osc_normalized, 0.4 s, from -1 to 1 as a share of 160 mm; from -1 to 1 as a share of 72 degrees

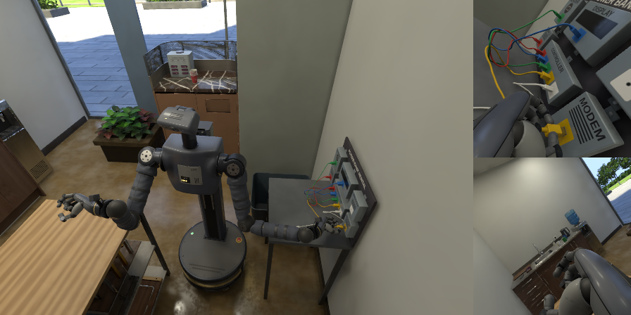R 505 -374 450, 63 -76 -16, -73 -65 23, 17, tips 17 24 106, 17 69 107, 6 43 74, -10 41 66, -21 39 60. L 140 780 83, -2 97 -24, 99 6 15, 4, tips 17 -33 106, 18 -59 109, 7 -45 62, -10 -42 56, -22 -42 51. Base. Camera 932 411 1142, -76 -16 -63, -17 98 -3

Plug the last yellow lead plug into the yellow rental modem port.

[0.000, 0.000, 0.000, 0.000, 0.000, 0.000, 0.64, 0.000, 0.000, 0.000, 0.000, 0.000, 0.000, 0.000, 0.000, 0.000, 0.000, 0.000, 0.000, 0.000, 0.000, 0.000, 0.001, -0.002, 0.001, 0.021, -0.003, -0.002, 1.00, 0.000, 0.000, 0.000, 0.000, 0.000, 0.000, 0.000, 0.000, 0.000, 0.000, 0.000, 0.000, 0.000, 0.000, 0.000, 0.000, 0.000, 0.000]
